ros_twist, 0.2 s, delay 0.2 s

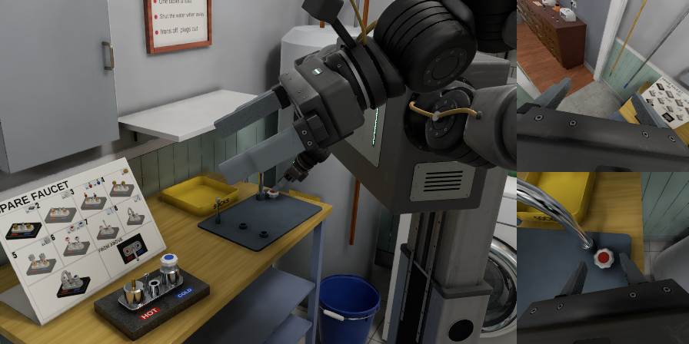R 119 -697 64, 57 -32 -76, -50 -87 0, 60. L 449 419 607, 87 -7 -48, -6 -100 4, 110. Base. Camera 509 860 758, -18 -91 -37, -98 19 2

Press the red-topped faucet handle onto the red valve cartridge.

right_twist: {linear: {x: 0.041, y: -0.019, z: -0.067}, angular: {x: 0.00, y: 0.00, z: 0.00}}
right_gripper: {position: 0.060}
left_twist: {linear: {x: 0.000, y: 0.000, z: 0.000}, angular: {x: 0.00, y: 0.00, z: 0.00}}
left_gripper: {position: 0.110}
cmd_vel: {linear: {x: 0.000, y: 0.000}, angular: {z: 0.00}}
